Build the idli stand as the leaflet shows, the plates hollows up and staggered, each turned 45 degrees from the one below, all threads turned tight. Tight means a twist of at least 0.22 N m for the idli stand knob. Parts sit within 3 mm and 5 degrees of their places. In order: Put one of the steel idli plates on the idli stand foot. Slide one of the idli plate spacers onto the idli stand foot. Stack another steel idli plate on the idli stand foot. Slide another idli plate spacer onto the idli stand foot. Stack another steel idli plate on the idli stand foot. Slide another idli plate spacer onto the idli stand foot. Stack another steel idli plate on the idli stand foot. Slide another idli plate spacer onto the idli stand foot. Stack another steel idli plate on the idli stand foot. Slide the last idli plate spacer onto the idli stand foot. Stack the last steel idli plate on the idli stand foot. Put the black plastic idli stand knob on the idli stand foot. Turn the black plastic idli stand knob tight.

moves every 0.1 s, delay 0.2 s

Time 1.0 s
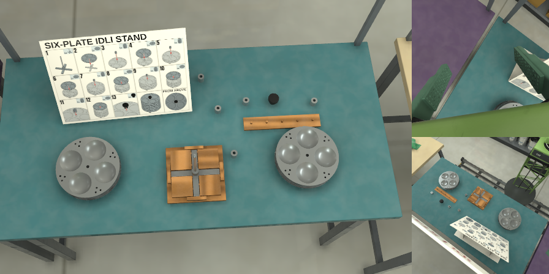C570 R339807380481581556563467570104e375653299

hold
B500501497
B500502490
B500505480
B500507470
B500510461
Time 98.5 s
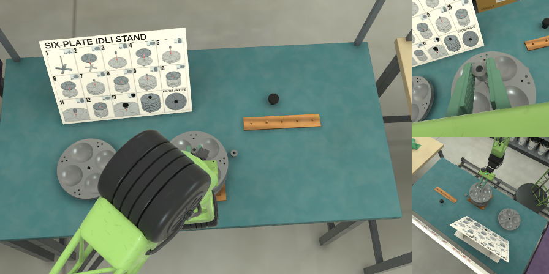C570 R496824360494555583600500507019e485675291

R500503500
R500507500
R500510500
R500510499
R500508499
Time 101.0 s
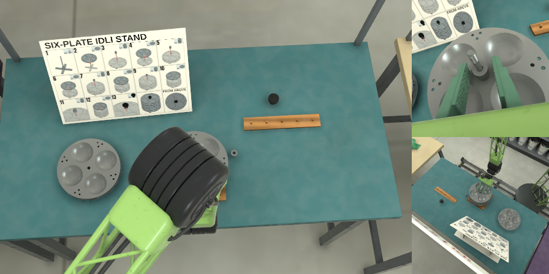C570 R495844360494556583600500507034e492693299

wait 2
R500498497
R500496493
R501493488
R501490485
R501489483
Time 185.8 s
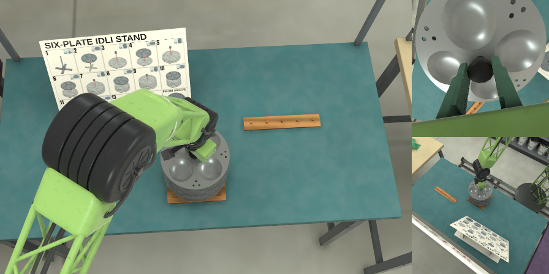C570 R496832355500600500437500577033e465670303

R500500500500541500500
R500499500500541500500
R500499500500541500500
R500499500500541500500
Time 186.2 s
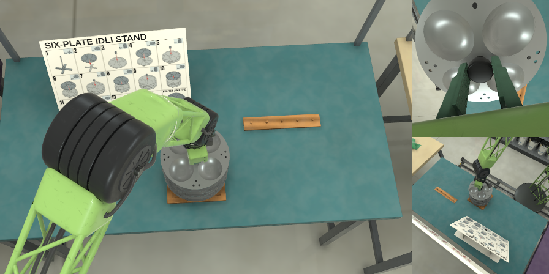C570 R496832355500600500493500600033e465670303

R500500500500541500500
R500500500500541500500
R500500500500542500500
R500500500500542500500
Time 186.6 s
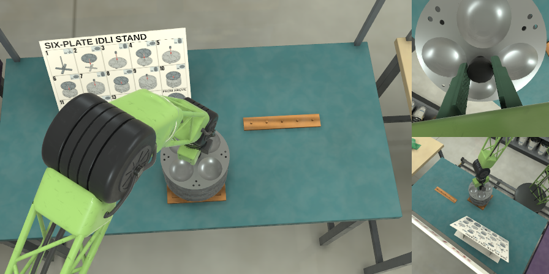C570 R496832355500600500553500585033e465670303

R500500500500541500500
R500500500500541500500
R500500500500541500500
R500500500500541500500
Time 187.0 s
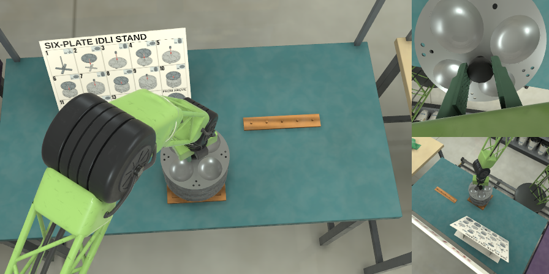C570 R496832355500600500592500538033e465670303

R500500500500540500500
R500500500500538500500
R500499500500527500500
hold
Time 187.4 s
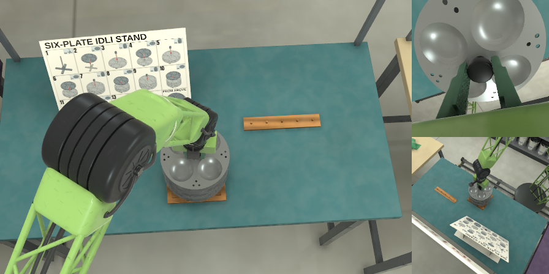C570 R496832355500600500598500479033e465670303

R500499500500502500500
hold
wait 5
R500498501500500500515
hold
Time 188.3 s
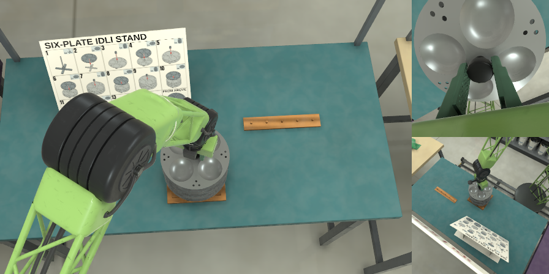C570 R496832355500600500595500470033e465670303

hold
hold
R500501500500496500500
R500501499500482500500
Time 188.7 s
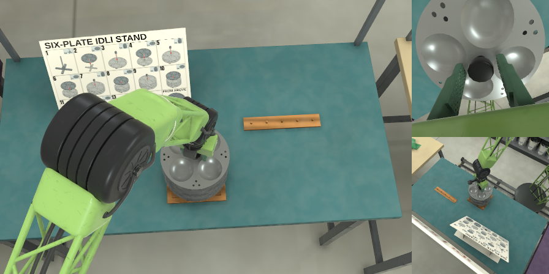C570 R496832355500600500595500470049e465670303

R500500499500468500500
R500500500500462500500
R500500500500460500500
R500500500500460500500
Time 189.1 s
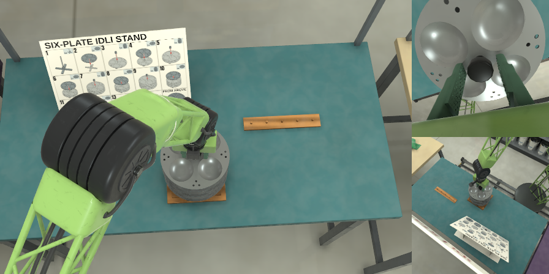C570 R496832355500600500600500509049e465670303

R500500500500460500500
R500500500500460500500
R500500500500460500500
R500500500500460500500
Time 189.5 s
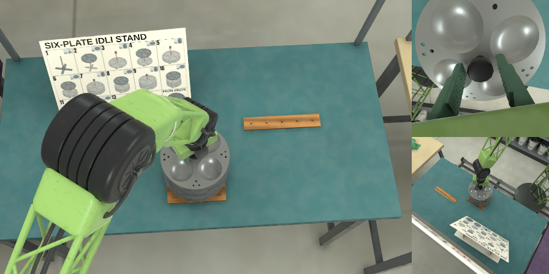C570 R496832355500600500576500565049e465670303

R500500500500460500500
R500500500500460500500
R500500500500459500500
R500500500500459500500
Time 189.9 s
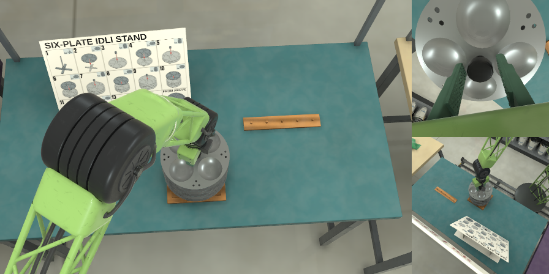C570 R496832355500600500526500597049e465670303

R500500500500460500500
R500500500500460500500
R500500500500460500500
R500500500500460499500
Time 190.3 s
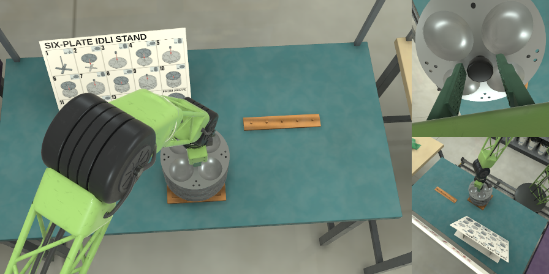C570 R496832355500600500465500594049e465670303

R500500500500460499500
R500500500500460500500
R500500500499460500500
R500500500499460500500
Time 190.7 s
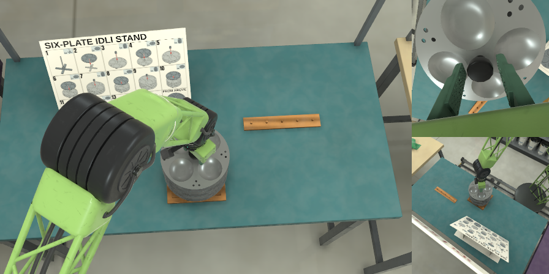C570 R496832355500600501418500557049e465670303

R499500500500460500500
R500500500500460500500
R501500500500459500500
R500500500500459500500
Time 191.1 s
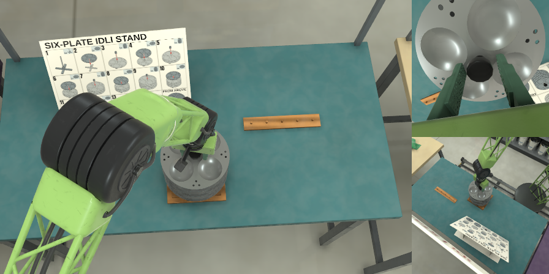C570 R496832355500600500400500500049e465670303

R500500500500461500500
R500500500500464500475
R500500500500476500500
R500500500
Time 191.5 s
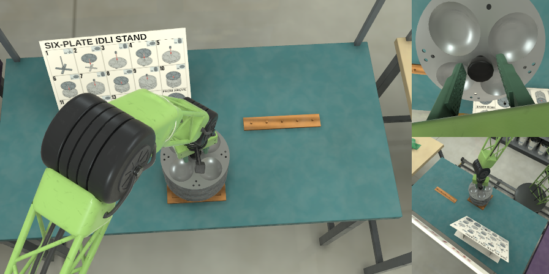C570 R496832355500600500417500445046e465670303

R500500500500498500500
hold
hold
R500499500500502500500
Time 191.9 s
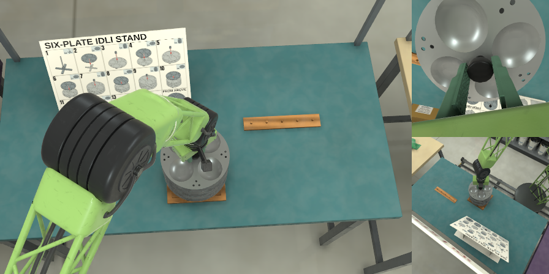C570 R496832355500600500422500438034e465670303

R500499500500513500500
R500499500500527500500
R500499500500536500500
R500499500500539500500
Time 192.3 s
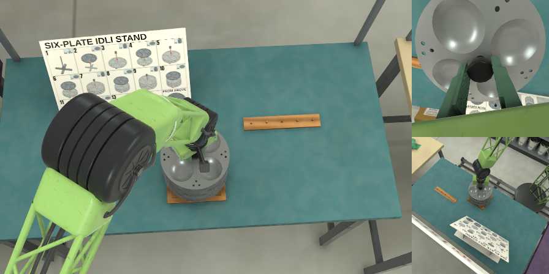C570 R496832355500600500411500455033e465670303

R500499500500540500500
R500499500500540500500
R500499500500540500500
R500499500500540500500
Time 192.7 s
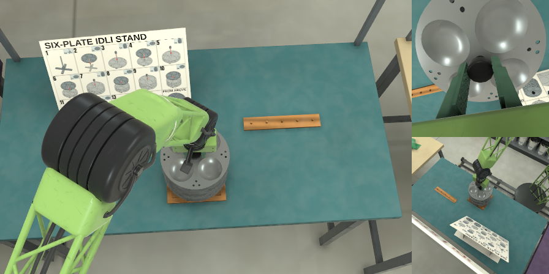C570 R496832355500600500401500513033e465670303

R500499500500540500500
R500499500500541500500
R500499500500541500500
R500499500500540500500
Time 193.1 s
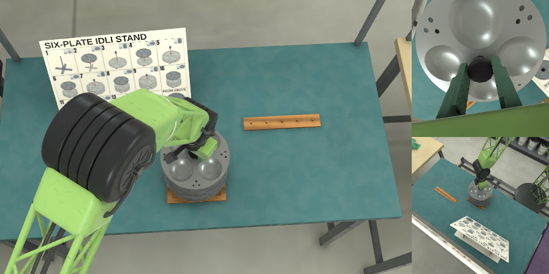C570 R496832355500600500426500567033e465670303

R500499500500540500500
R500499500500541500500
R500499500500541500500
R500499500500540500500
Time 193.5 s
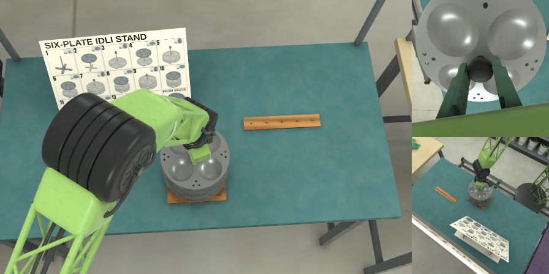C570 R496832355500600500477500597033e465670303

R500499500500540500500
R500499500500541500500
R500499500500541500500
R500499500500541500500
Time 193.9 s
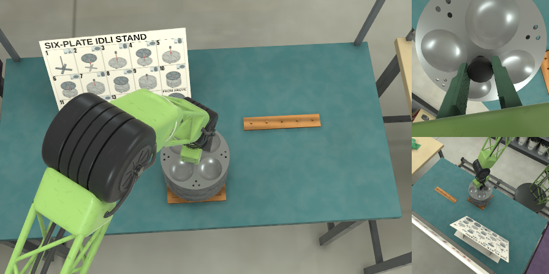C570 R496832355500600500536500593033e465670303

R500499500500540500500
R501499500500539499500
R501499500500529499500
R501499501500514500500
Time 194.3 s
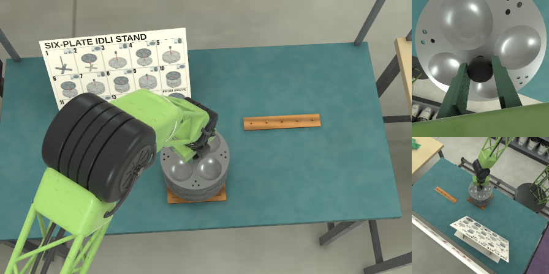C570 R496832355500600500581500558033e465670303

hold
hold
R500499500501502499522
hold
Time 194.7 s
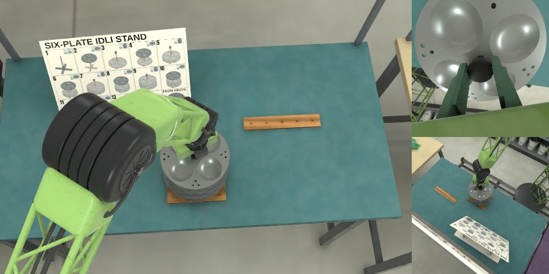C570 R496832355500600500587500549033e465670303

hold
R500500500500501500500
R500501500500501500540
R500498500500500500540
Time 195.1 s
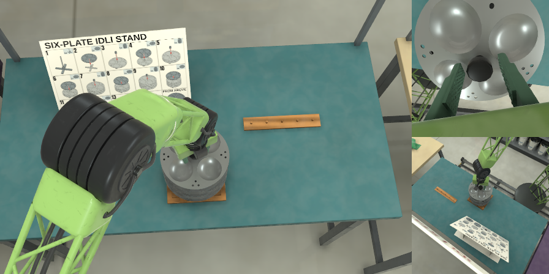C570 R496832355500600500588500548056e465670303

R500493500500500500540
R500484499500500500528
R500476498
R500469493
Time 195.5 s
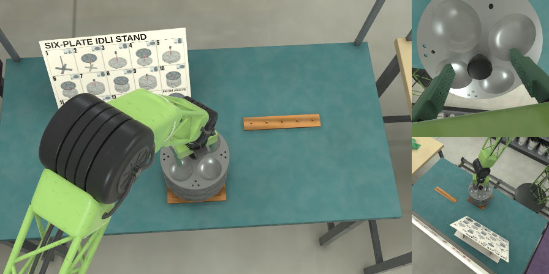C570 R496829355500600500588500547104e464668301

R501464488
R501463484
R501464481
R501471484
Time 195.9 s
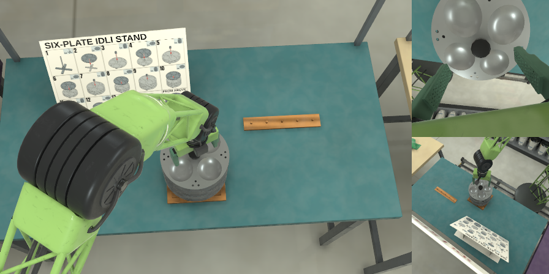C570 R496814350500600500588499548104e461657292

R501480488
R501491494
hold
R500499500
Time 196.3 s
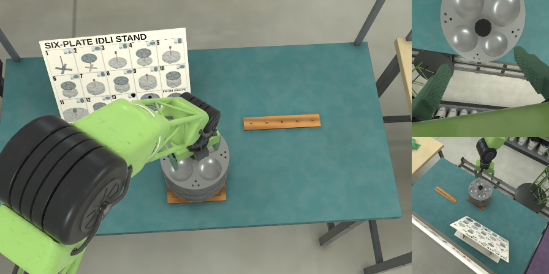C570 R497805345500600501588499547104e459650285

hold
hold
hold
hold
